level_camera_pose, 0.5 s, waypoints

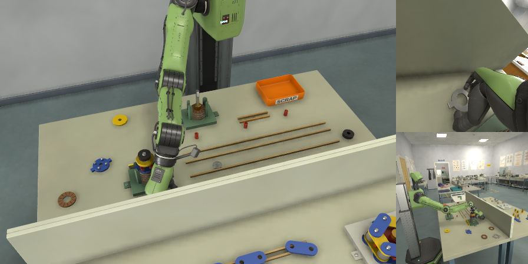R -106 945 602, 10 99 -5, -48 0 -88, 37, tips 15 11 113, 15 82 114, 7 44 74, -10 40 66. Base. Camera 1749, -1 72 69, 100 1 0
R474736401510599495452500412037t500500500i500500500m500500500r500500500 B500500500

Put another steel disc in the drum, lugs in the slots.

R473738401510599495452500412029t501505494i501496494r500500499
